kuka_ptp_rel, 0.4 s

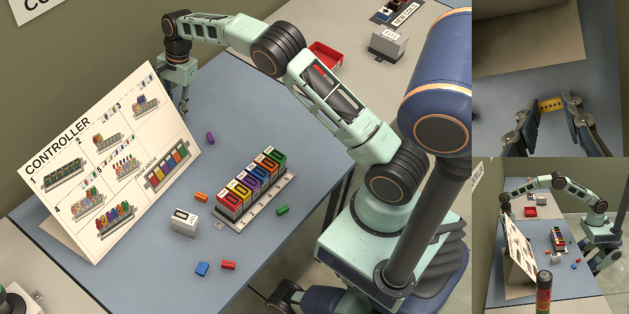R joints -6 55 -13 62 23 68 -113, 664 49 36, -3 19 -98, 98 20 1, 30. Torso joints 238. Base. Camera -149 742 1167, 40 -47 -79, -76 -65 0

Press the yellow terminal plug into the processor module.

PTP_REL {A1 -0.57, A2 -6.40, A3 -0.23, A4 5.27, A5 -0.89, A6 0.92, A7 0.82}
GRIP(0.0)
